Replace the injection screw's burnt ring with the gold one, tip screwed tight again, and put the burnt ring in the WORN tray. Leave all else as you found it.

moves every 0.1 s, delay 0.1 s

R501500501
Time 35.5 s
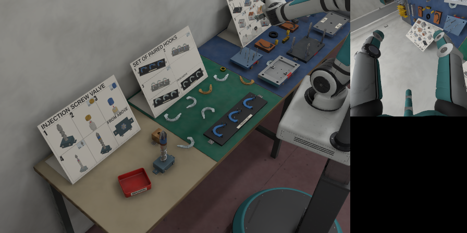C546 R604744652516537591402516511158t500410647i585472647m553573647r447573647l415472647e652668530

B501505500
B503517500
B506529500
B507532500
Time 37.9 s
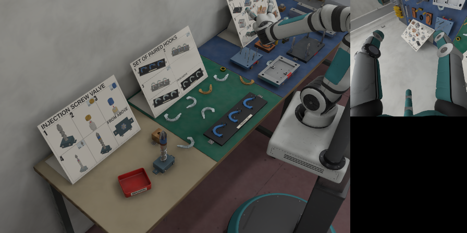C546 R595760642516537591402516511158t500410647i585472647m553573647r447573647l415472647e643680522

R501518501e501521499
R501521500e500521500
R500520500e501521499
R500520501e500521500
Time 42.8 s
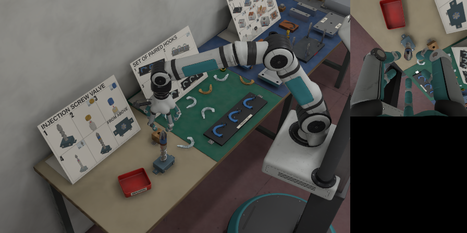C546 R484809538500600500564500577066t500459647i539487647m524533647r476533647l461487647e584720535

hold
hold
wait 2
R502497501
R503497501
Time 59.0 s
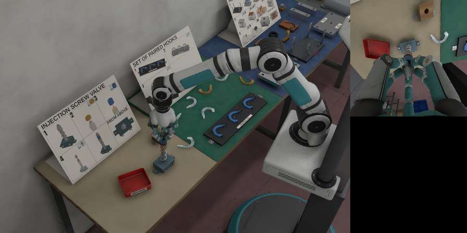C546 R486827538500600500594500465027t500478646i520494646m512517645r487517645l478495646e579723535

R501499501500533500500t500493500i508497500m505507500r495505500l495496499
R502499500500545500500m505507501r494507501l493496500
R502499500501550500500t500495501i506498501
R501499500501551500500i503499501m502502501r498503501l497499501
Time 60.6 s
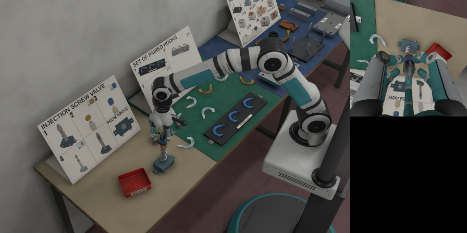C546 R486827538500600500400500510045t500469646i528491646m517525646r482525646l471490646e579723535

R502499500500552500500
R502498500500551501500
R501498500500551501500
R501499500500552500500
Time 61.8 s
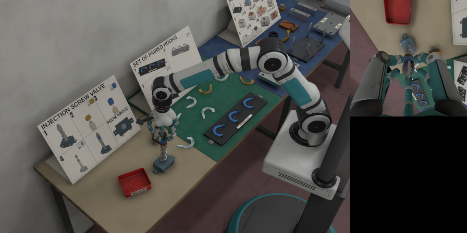C546 R485827538500600500548500588045t500469646i528491646m517525646r482525646l471490646e579723535

hold
hold
hold
Rt500502500i498501500m499498500r501499500l502501500
Rt500506500i495502500m497495500r503496500l505502500
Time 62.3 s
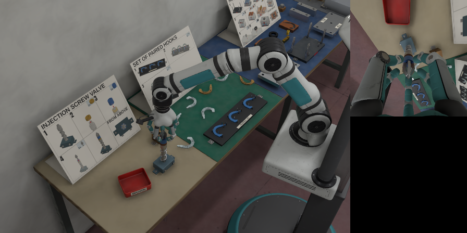C546 R486827538500600500547500588045t500470646i528491646m517525646r482525646l471490646e579723535

Rt500509500i491503500m495492500r505493500l508503500
Ri496501500m497496500r506491500l509503500
Ri495502500m497496500r503496500l504501500
Rt500499500i496501500m497496500r503496500l504501500
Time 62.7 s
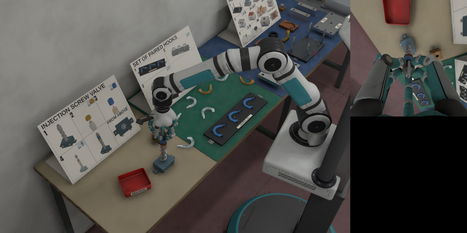C546 R486827538500600500547500588029t500478647i522493647m514519647r487518646l479493647e579723535

Rt500504498i493502497m496494497r503496497l506502497
Rt500510495i487504493m492489493r508490493l513504493
Rt500515492i480507487m488484488r512484488l520506488
Rt500513494i482506490m490486491r510487491l517506490
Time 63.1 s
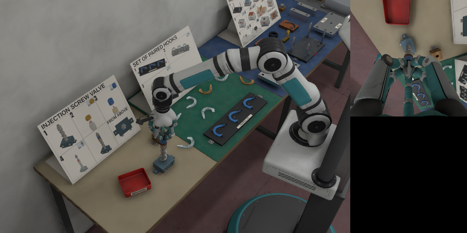C546 R485827538500600500547500588024t500479646i520494646m511516646r489516645l480494646e579723535

R502498501500496500500t500510495i485504492m492488492r508489493l515505492
R502497501500485500500
R501498501500472500500t500511494i484504491m491488491r508488492l516506491
R501498501500459500500t500513493i482505489m490486489r510486490l518506489
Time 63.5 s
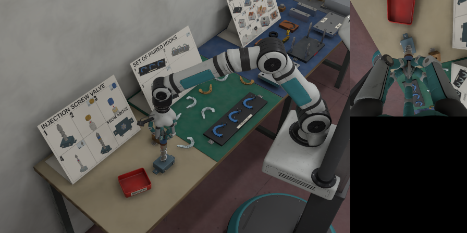C546 R485827538500600500533500594024t500479646i520494646m511516646r489516645l481494646e579723535

R502497501500451500500t500512494i483505490m491487491r509487491l516506490
R502497501500449500500t500513493i481505489m490485490r510486490l518507489
R502497501500448500500t500515492i478506487m488483488r512484488l521508487
R502497501500448500500
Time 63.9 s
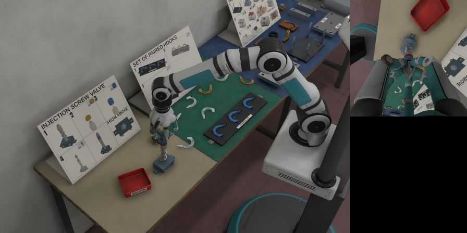C546 R485827538500600500463500593023t500480646i520494646m511516645r489516645l481494646e579723535

R502497501500448500500
R502497501500448500500r511483488l520507487
R502497501500448500500
R502497501500448500500
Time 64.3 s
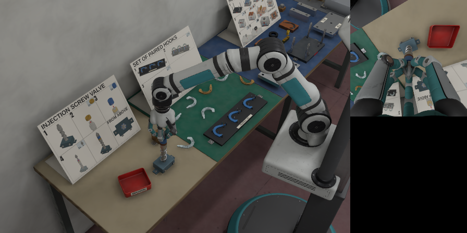C546 R485827538500600500408500540023t500480645i520494646m511516645r489516645l481494645e579723535

R502497501500448500500
R502497501500448500500
R502498501500447500500
R502498501500447500500
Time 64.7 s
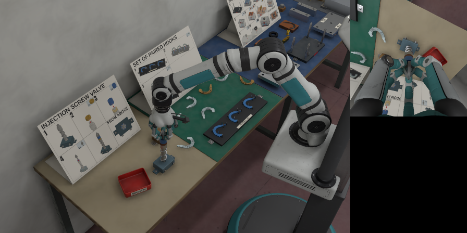C546 R485827538500600500407500464023t500480645i520494646m511516645r489516645l481494645e579723535

R502497501500448500500
R502497501500448500500
R502498501500448500500
R502498501500448500500
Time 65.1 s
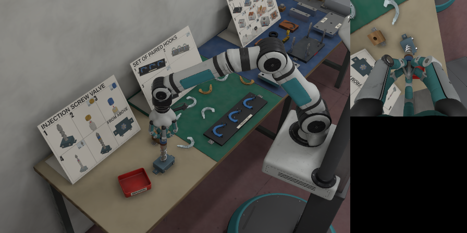C546 R485827538500600500460500409023t500480645i520495646m511516645r489516645l481494645e579723535

R502497501500448500500
R502498502500448500500
R502498502500448500500
R502498502500448500500
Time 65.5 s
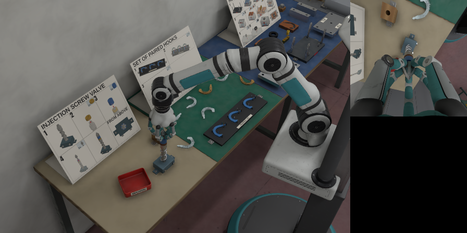C546 R485827538500600500536500407023t500480645i519495646m511516645r489516645l481494645e579723535

R502498501500448500500
R502498501500451500500
R502498501500460501500i479505487m489482488l520508487
R502498502500471501500
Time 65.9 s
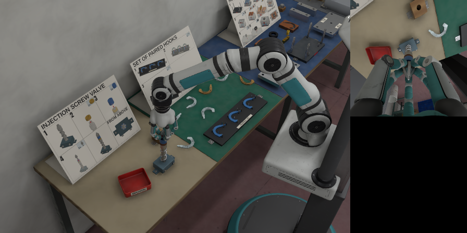C546 R485827538500600500589500455023t500480645i519495646m511516645r489516645l481494645e579723535

R502498502500485500500
hold
hold
R502499501500500500500
hold
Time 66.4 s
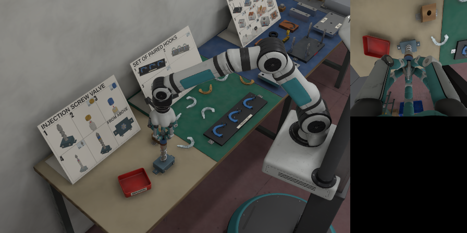C546 R485827538500600500596500473023t500480645i519495646m511516645r489516645l481494645e579723535

hold
hold
hold
R502498501500503500500t500508496i489502494m495491495r506491495l511505494
R502498501500505500500t500499500i499500500m500499500r500499500l501500500
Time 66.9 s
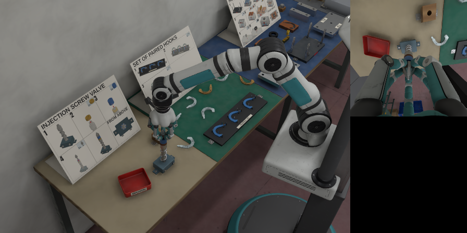C546 R485827538500600500596500473023t500480645i519494646m511516645r489516645l481494645e579723535

R502498502500507500500i501500500m500501500r499500500l499500500
R501498502500509500500r499500500
R501499501500514500500t500500499i501500499m500501499r500500499l500500499
R501499500500522500500t500499499r500500499l500499499
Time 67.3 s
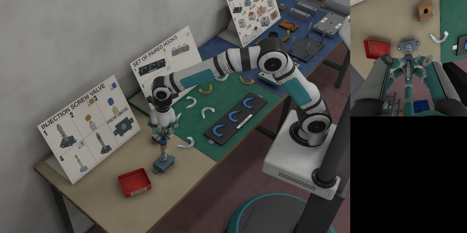C546 R485826538500600500593500463027t500478646i521494646m512517646r487518646l478494646e579723535

R501499500500535500500t500495500i505498500m503504500r497503499l496498499
R501499501500547500500t500492501i507498501m506507501r495505500l493497500
R502499501500552500500t500494501i506498501m506507501r495506501l494497501
R502499500500553500500i504498501m503504501r497504501
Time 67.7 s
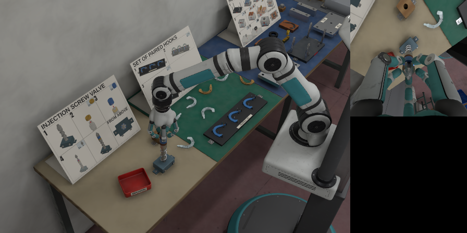C546 R485827538500600500558500418038t500472646i525492646m516522646r484522645l474492646e579723535

R502499500500552500500l499499501
R501499500500552500500
R501498500500553500500
R501498500500553500500
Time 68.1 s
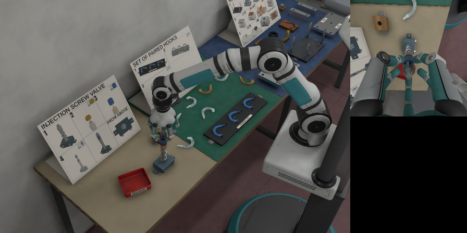C546 R485827538500600500483500401044t500470646i528491647m517525647r483524646l472490647e579723535

R502499500500552500500
R502499501500552500500
R501499501500553500500
R501499500500553500500
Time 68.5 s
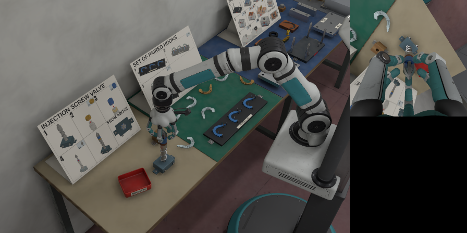C546 R486826538500600500418500443044t500470646i528491647m517525647r483524646l472490647e579723535

R502499500500552500500
R502499500500552500500
R501499501500553500500
R501499501500553500500
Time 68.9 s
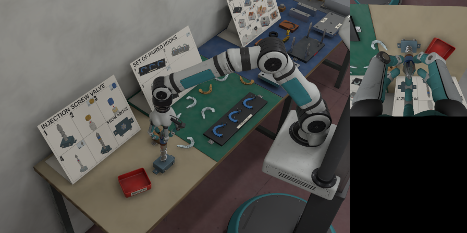C546 R486827538500600500402500518044t500470646i528491647m517525647r483524646l472490647e579723535

R501499500500552500500
R502498500500552501500
R502498500500553501500
R502499501500551500500
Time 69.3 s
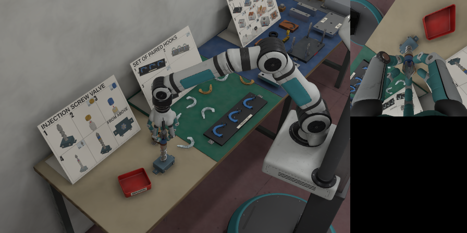C546 R485826538500600500443500582044t500470646i528491647m517525647r483524646l472490647e579723535

R501499501500542500500
R501499500500531500500
R501499500500517500500
hold
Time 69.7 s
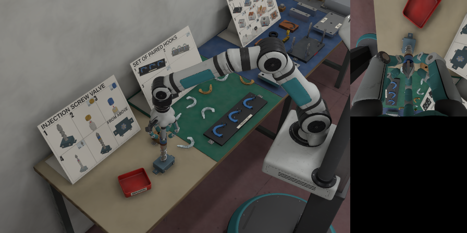C546 R485826538500600500496500600044t500470646i528491647m517525647r483524646l472490647e579723535

hold
R502498500500500501500
hold
hold
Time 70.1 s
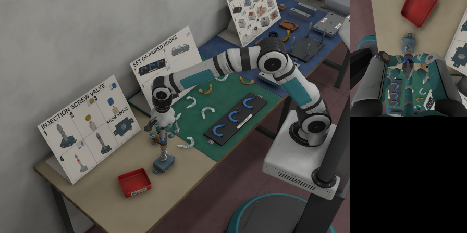C546 R485826538500600500498500600044t500470646i528491647m517525647r483524646l472490647e579723535

Rt500501500i498501500m499498500r500500501l502501500
Rt500505500i495502500m497495500r502497500l505502500
Rt500508500i492503500m495493500r504494500l508503500
Ri495501500m497496500r506491500l505502500
Rt500504500i495501500m497495500r503496500l505502500
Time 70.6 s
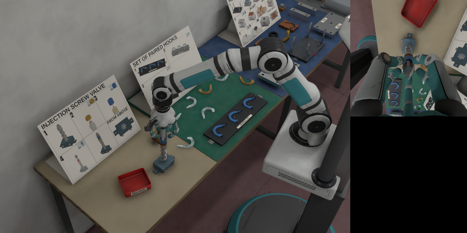C546 R485826538500600500498500600036t500475646i524492647m515521647r484522646l476492647e579723535

Ri496501500m497496500r503496500l504501500
Rt500503498i494502497m497495497r503496497l506502497
Rt500509495i487504493m493490493r507490493l512504493
Rt500514493i481506488m489484488r511485489l519506488
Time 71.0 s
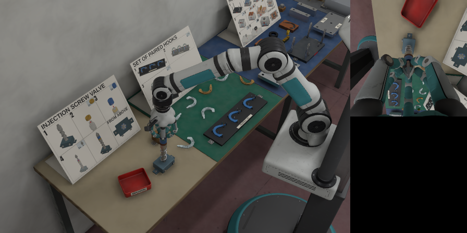C546 R485826538500600500498500600027t500478647i520493647m512517647r487517647l480494647e580723535

Rt500511495i484505491m491488492r509488492l515505492
R501498501500498500500r508489493
R501498501500488500500l514504492
R502498501500476500500
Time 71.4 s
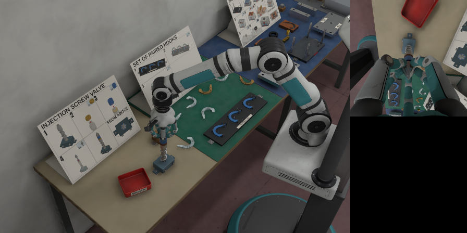C546 R485827538500600500497500600024t500479646i519494646m512516646r488516645l481494646e579723535

R502498501500463500500r509490493l514505492
R502498501500453500500
R502497501500448500500t500512494i482504490m490486491r511488492l516506491
R502497501500446500500t500513493i480505488m489484489r512486490l518506489
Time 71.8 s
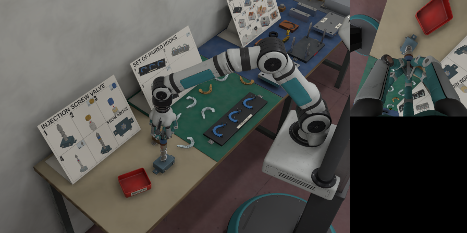C546 R485827538500600500440500580024t500480646i520494646m512516646r488516645l481494646e579723535

R502497501500446500500t500515492i478505486m488482487r513484488l520507487
R502497501500447500500
R502497501500447500500
R502497501500447500500m487482487
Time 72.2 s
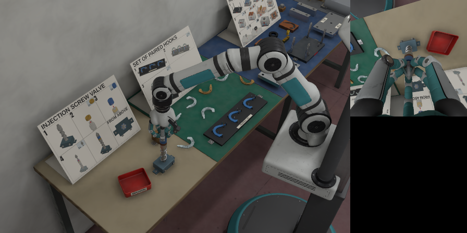C546 R485827538500600500402500522024t500480645i519494646m512516646r488516645l482494645e579723535

R502496501500446500500
R502496501500446500500
R502496501500447500500
R502496501500447500500
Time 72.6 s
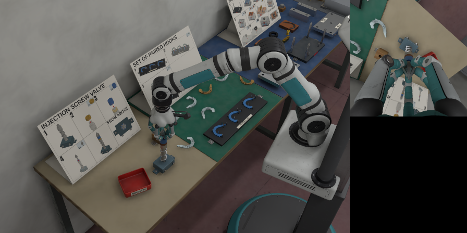C546 R485826538500600500416500445024t500480645i519494646m512517646r488516645l482495645e579723535

R502496501500447500500
R502496501500446500500
R502496501500446500500
R502496501500447500500
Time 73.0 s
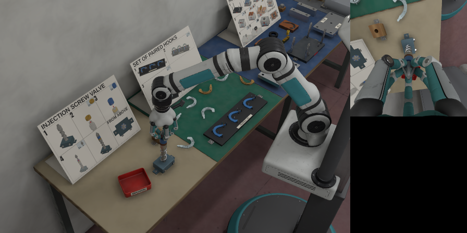C546 R485826538500600500481500402024t500480645i519495646m512517646r488516645l482495645e579723535

R502495501500447501500
R502495501500447501500
R502495501500447500500
R502495501500448500500
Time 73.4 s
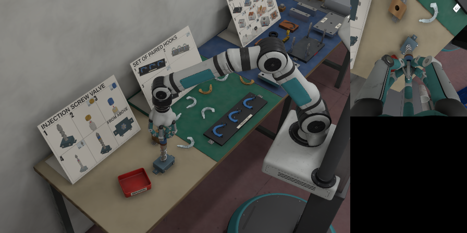C546 R485826538500600500557500418024t500480645i519495646m511517646r488516645l482494645e580723535

R502495501500457500500
R502496501500468500500i478504486m488482487r514485488l520506488
R501499501500483500500
hold
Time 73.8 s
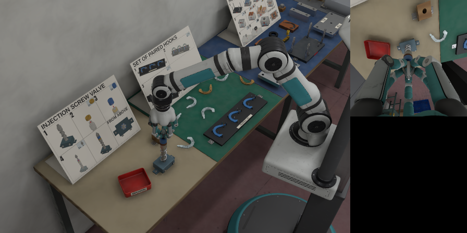C546 R486825538500600500595500468024t500480645i519494646m512516646r488516645l482494645e580723535

R501499500500499501500t500512493i481503489m489485490r511487491l516505491
Rt500510494i484502491m492488492r509490493l513504493
hold
R502497500t500510495
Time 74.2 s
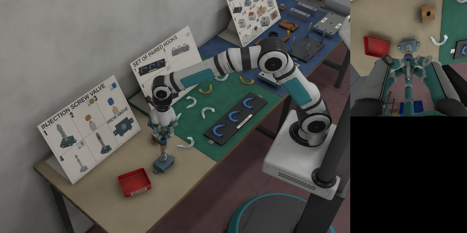C546 R485825538500600500596500473024t500480645i519494646m512516646r488516645l482494646e580723535

R502490500m491488492
R502482501
R501476503500501501500
R500476508500502502500t500512494i482504490m490488492l514504492
